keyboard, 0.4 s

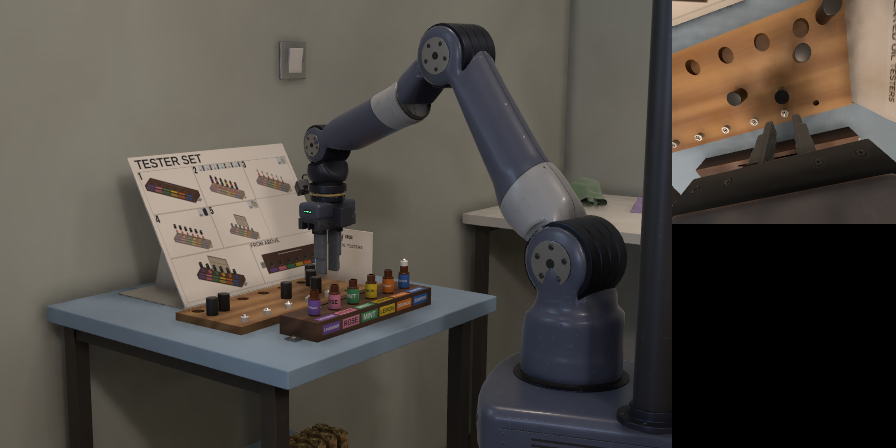R -16 369 1744, 0 100 0, 62 0 79, 26. Base. Camera 1240, 0 16 99, 100 0 0

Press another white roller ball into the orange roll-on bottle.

> f8
